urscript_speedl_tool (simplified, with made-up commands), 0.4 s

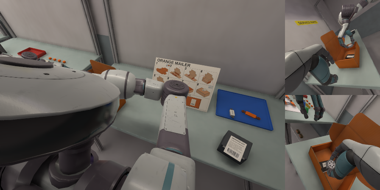R -330 647 646, 0 100 -2, -5 2 100, 34, tips 21 28 154, 30 84 155, 6 81 154. L -558 608 792, 41 91 2, -91 41 -4, 44, tips 21 -25 153, 30 -90 154, 6 -90 154. Base. Camera 772, -2 71 71, 100 3 0

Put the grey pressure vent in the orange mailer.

right: speedl(in_tool([0.121, 0.116, 0.026, 0.01, 0.00, 1.04]), a=5)
right: rq_move(213)
right: set_thumb([0.004, 0.002, 0.001])
right: set_index([0.000, 0.000, 0.000])
right: set_middle([0.000, 0.000, 0.000])
left: speedl(in_tool([0.000, 0.000, 0.000, 0.00, 0.00, 0.00]), a=5)
left: rq_move(160)
left: set_thumb([0.000, 0.000, 0.000])
left: set_index([0.000, 0.000, 0.000])
left: set_middle([0.000, 0.000, 0.000])
set_base([0.000, 0.000, 0.000])
